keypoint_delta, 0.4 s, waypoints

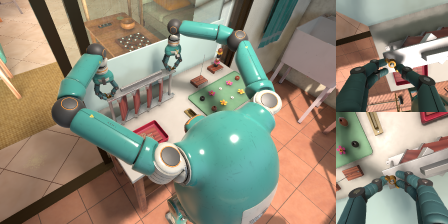R 53 687 907, 0 100 0, -94 0 -35, 17, tips 0 -18 146, 12 16 147, -12 17 147. L -260 687 669, 1 100 0, 94 -1 34, 17, tips 0 18 146, 12 -17 147, -12 -15 147. Base. Camera 1746, 4 77 64, 100 -5 0

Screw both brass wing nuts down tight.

R500499499507500507494499493t500495499i500510500m500506498 L500500499506499507493499494t500506498i500496498m500489500 B500500500
